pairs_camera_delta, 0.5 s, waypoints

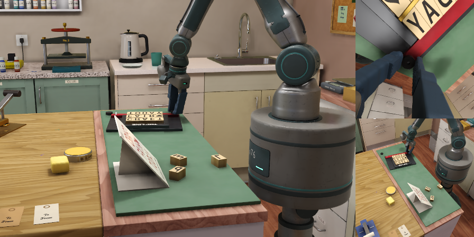R -18 -37 1706, -11 90 41, -50 -41 76, 26. Base. Camera 429, 0 -97 -24

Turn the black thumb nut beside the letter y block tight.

position x=+3 y=-1 z=+2 rotation rx=-0.4 ry=+17.2 rz=+4.5 grip=-10 | base forward=+0 left=+0 turn_left=+0.0
